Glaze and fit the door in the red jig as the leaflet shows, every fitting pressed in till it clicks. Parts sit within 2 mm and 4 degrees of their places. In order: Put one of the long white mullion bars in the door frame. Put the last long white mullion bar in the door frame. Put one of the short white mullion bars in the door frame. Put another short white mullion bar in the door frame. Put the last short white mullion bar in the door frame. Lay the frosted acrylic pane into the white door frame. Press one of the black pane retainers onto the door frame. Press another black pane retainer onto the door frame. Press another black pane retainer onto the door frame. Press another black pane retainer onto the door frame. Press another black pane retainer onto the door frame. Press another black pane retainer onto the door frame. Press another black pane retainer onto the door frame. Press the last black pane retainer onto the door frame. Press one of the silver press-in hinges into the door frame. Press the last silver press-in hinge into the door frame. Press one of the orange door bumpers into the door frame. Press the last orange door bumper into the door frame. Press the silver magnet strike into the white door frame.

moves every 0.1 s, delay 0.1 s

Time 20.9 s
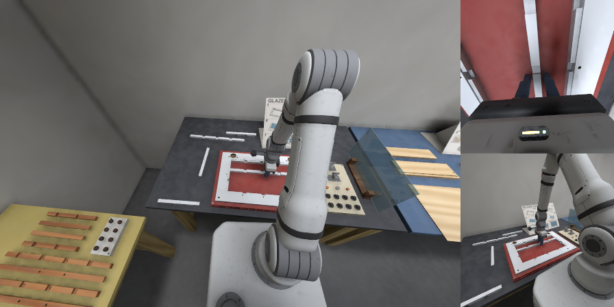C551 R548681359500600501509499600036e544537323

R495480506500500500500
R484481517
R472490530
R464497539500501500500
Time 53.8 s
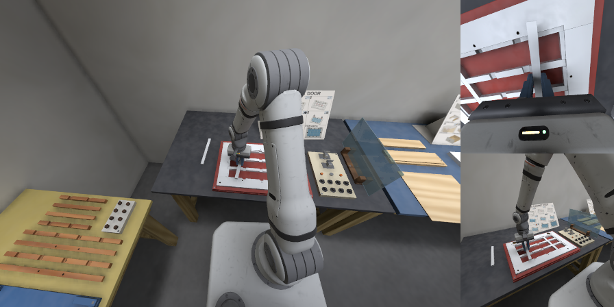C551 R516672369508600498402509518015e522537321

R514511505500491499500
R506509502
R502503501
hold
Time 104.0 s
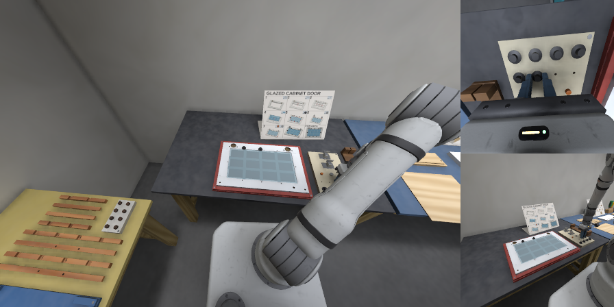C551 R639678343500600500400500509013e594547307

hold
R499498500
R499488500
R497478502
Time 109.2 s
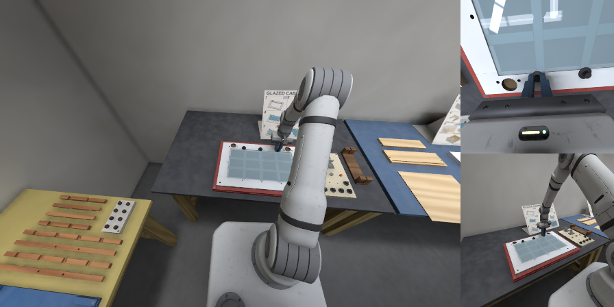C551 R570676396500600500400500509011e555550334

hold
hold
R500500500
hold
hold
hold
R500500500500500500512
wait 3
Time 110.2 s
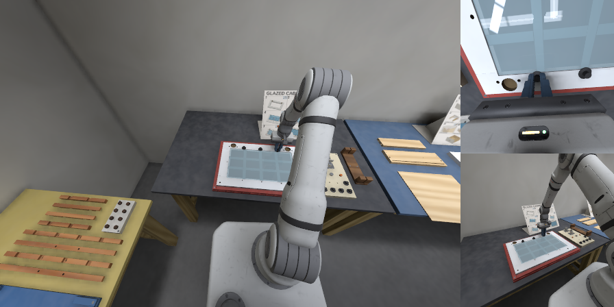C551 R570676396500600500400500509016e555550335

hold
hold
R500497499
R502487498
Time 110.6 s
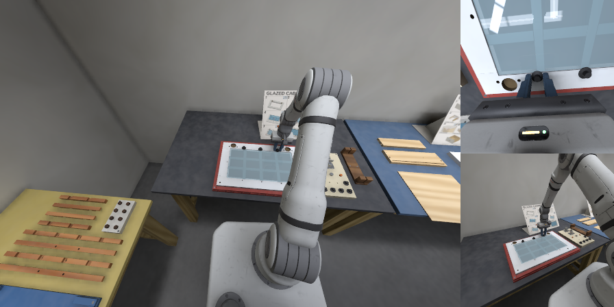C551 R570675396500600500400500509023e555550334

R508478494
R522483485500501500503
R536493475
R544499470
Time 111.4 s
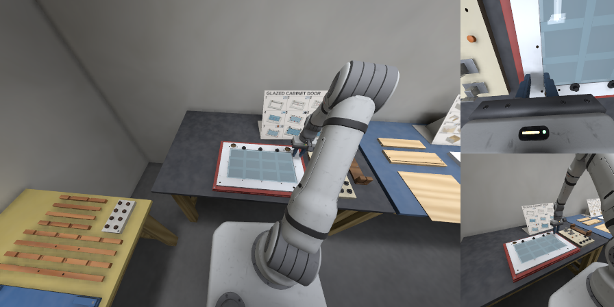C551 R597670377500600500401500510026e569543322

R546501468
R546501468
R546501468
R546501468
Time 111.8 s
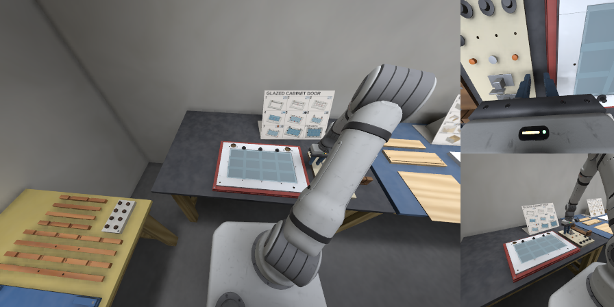C551 R617670364500600500401500510026e579542315

R546501468
R546501468
R546501469
R543501471
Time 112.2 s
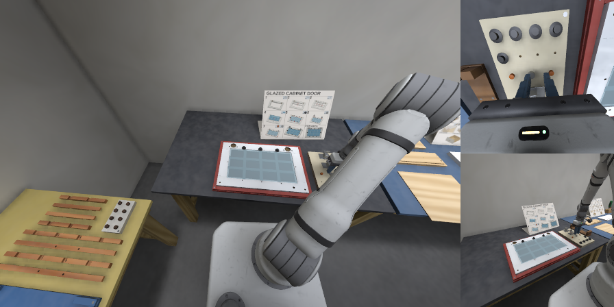C551 R636671350500600500401500510026e590544308

R537501475500500500500
R527503481
R518505488
R509504494
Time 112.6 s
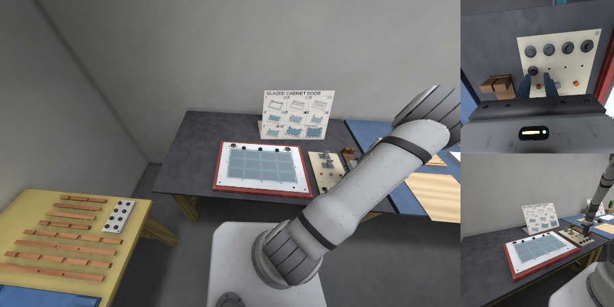C551 R648672342500600500401499510026e597547304

hold
hold
R499501501500500500497
R500507501
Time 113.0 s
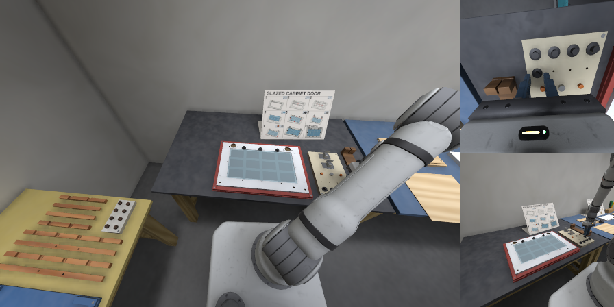C551 R649673341500600500401500510024e597548304

R500513501500500500497
R500513501
R500509501
hold
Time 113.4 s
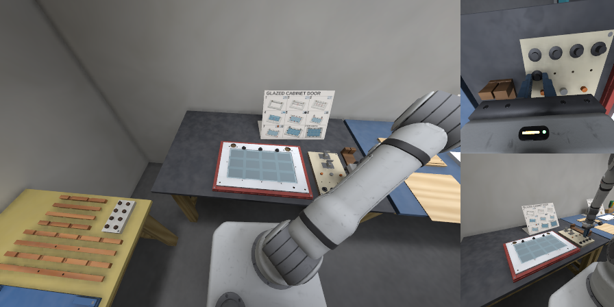C551 R649677342500600500401500510021e599550305

R500502500
hold
R499500500500500500479
hold
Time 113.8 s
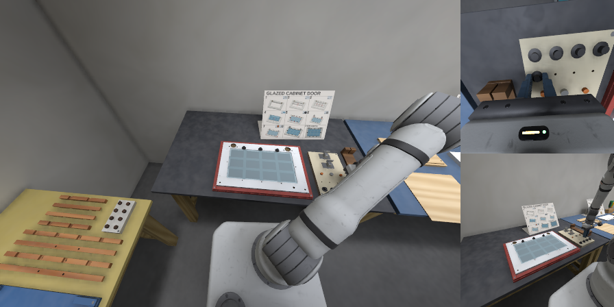C551 R649678342500600500401500510021e599551306

hold
hold
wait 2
R500494500
R500483500
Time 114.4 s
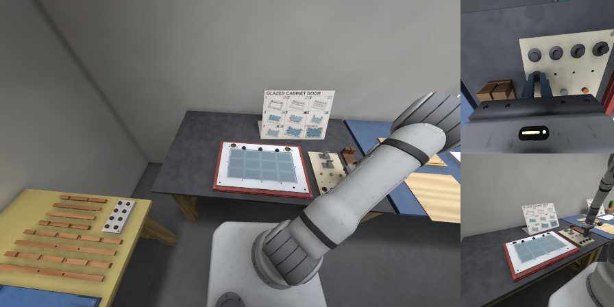C551 R649678342500600500401500510011e599550305

R492476503
R478477508
R464485515
R456493518
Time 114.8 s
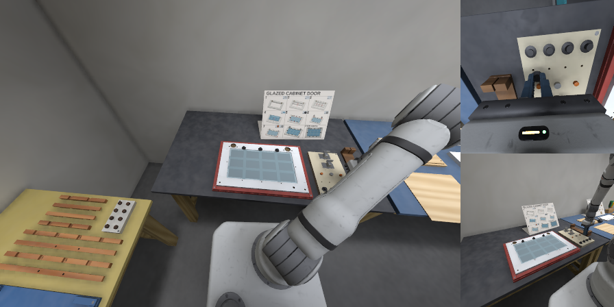C551 R643669344500600500401500510011e591543305

R452499519
R451501520
R450500520
R451500520500500500500
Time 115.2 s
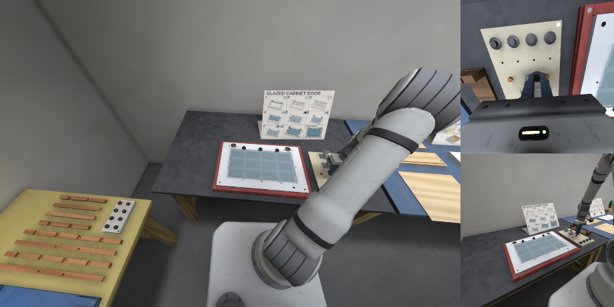C551 R623669352500600500401500510011e581539309

R451500520
R451501520
R453501519
R457501517
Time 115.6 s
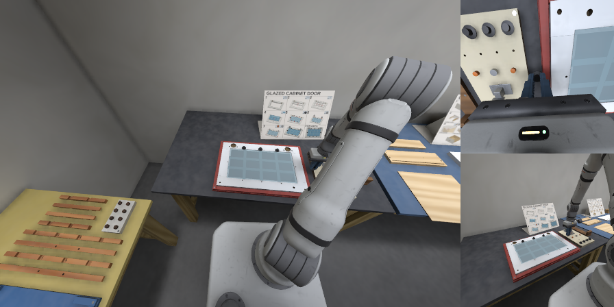C551 R602669361501600500401501510011e570537314

R466503513
R478507509
R488508505
hold
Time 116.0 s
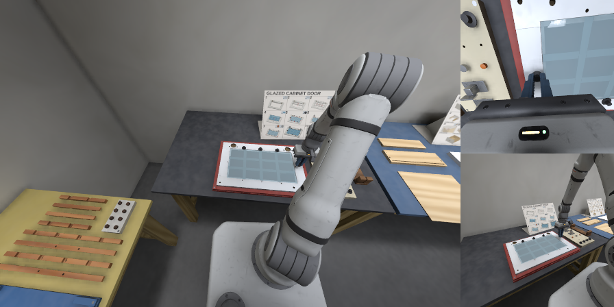C551 R590671366500600500401500510011e565538318

R499501500
hold
hold
R501500500
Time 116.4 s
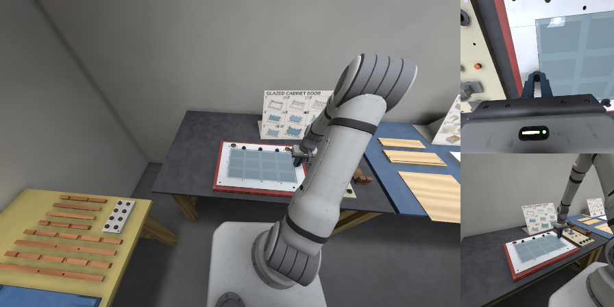C551 R589672366500600500401500510011e565538318

R502501499
R502503499
R501505500
R500506500
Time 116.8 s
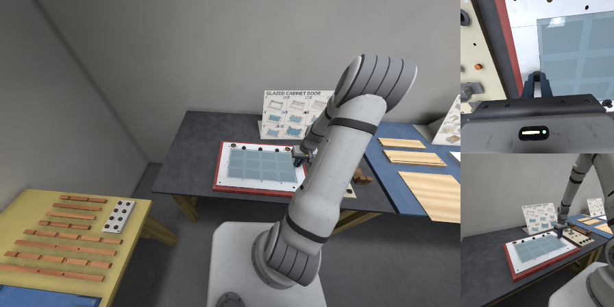C551 R590673366500600500401500510011e566539319

R500506500
R500505500
R500506500
R500506500
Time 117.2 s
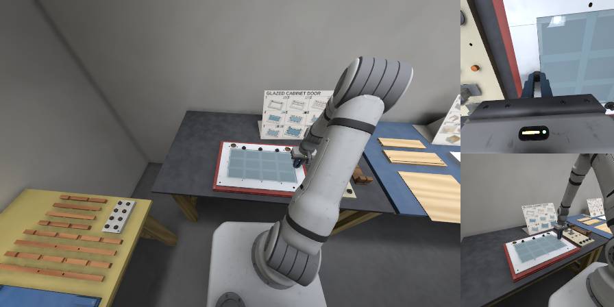C551 R590675366500600500401500510011e567540320

R500506499
R500507499
R500510499
R500512499
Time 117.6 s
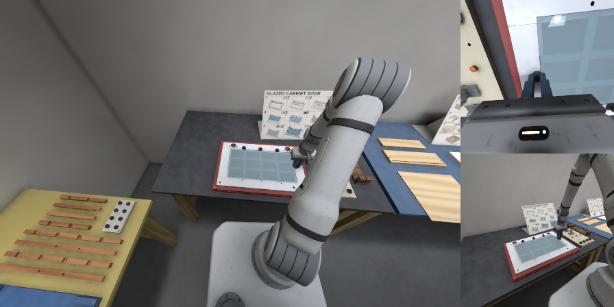C551 R590676367500600501401500510012e567541321

R500500500
hold
hold
hold
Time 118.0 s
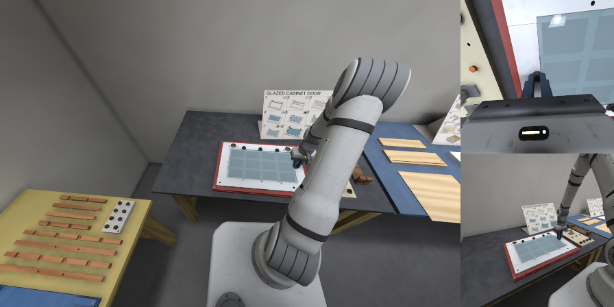C551 R590676366500600500401500510011e567540320

hold
hold
R500499499
R500498499
hold
hold
R500499500
hold
hold
hold
R500500500
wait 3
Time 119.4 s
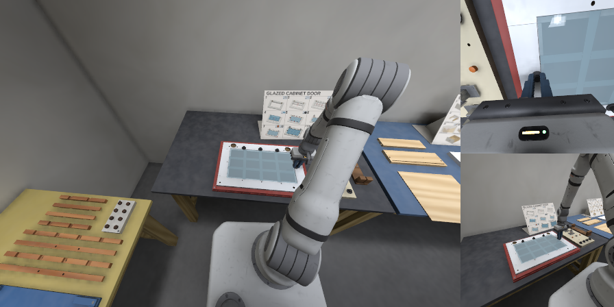C551 R590676366500600500401500510011e567541320

R500500500500500500512
hold
hold
hold
R500497499
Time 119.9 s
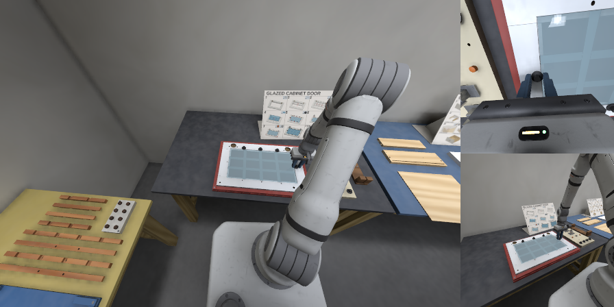C551 R590676366500600500401500510023e567541320

R501488498
R504480495
R514483483
R525493472500500500503
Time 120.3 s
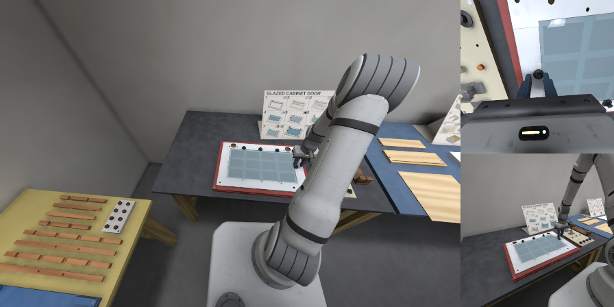C551 R592670363500600500400500510023e567537315

R532500464
R533501462
R533501460
R533501461
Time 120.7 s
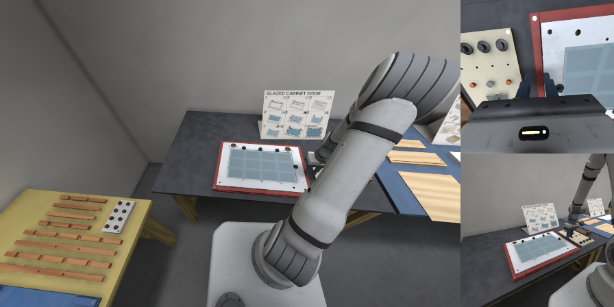C551 R606670348500600501401500510026e574535307

R530502465
R526502470
R519504478
R512506486
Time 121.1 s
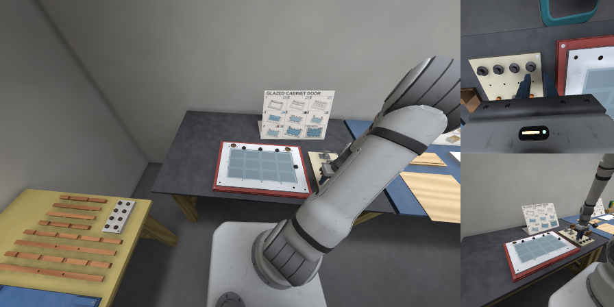C551 R617671335500600501401500510026e581535301

R505505493
hold
hold
hold
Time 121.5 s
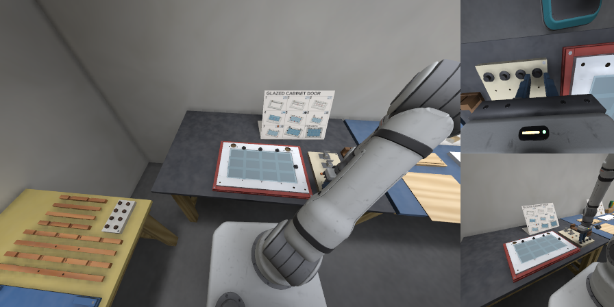C551 R618673333500600500401500510026e582535301

R500506501500499500497
R501513501500499500494
R501514501
R500510500
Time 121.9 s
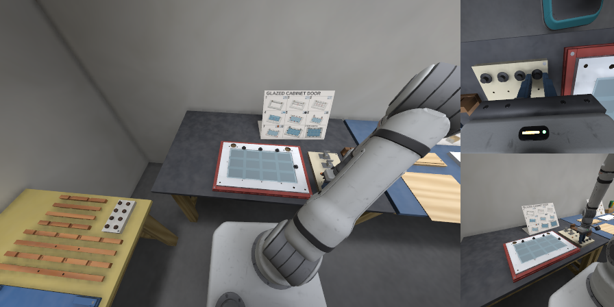C551 R618677333500600500400500509020e584538303

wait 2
R500500500
R500500500500500500479
hold
R500500500
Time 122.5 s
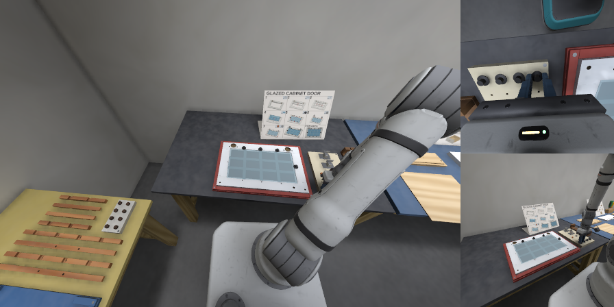C551 R618678333500600500400500509020e585538304

hold
hold
hold
R500494500
R499482500
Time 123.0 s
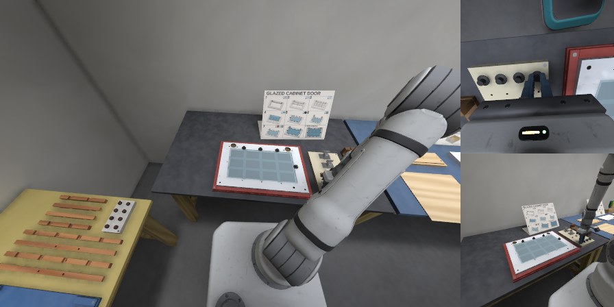C551 R618678333500600500400500509011e585538303

R490475504
R474477509
R459486514
R450494517
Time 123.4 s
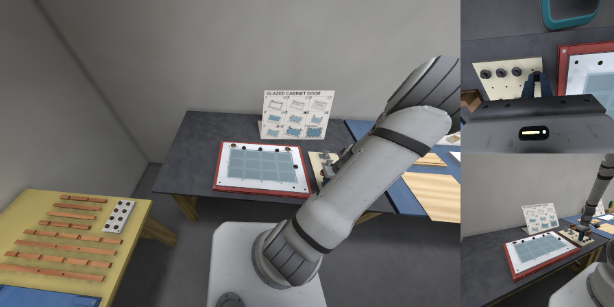C551 R611669336501600500400501509011e575532301

R447499518
R446500518
R446500519500501501500
R446500519
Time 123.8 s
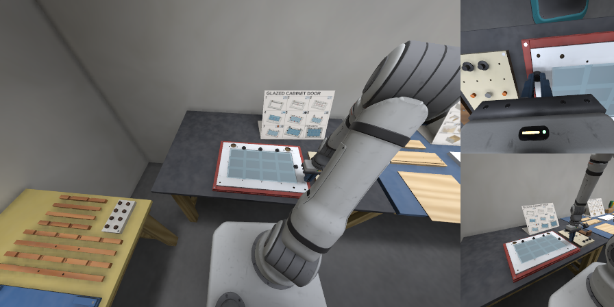C551 R589668343501600500400501509011e563529305

R446501519500500501500
R446501518
R446500518
R446500518
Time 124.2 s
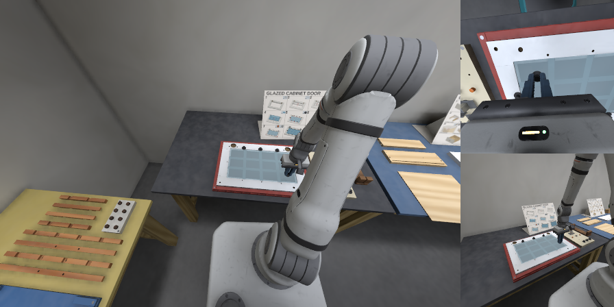C551 R567669351500600500400500510011e551529310

R445501519
R445501519
R446501519
R446501519
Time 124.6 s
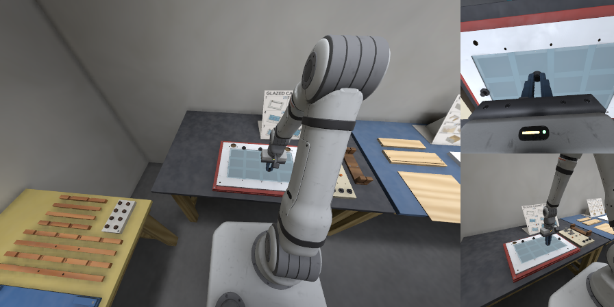C551 R544669359500600500400500510011e539530314

R446501519500500500500
R446500519
R446500519
R446501519
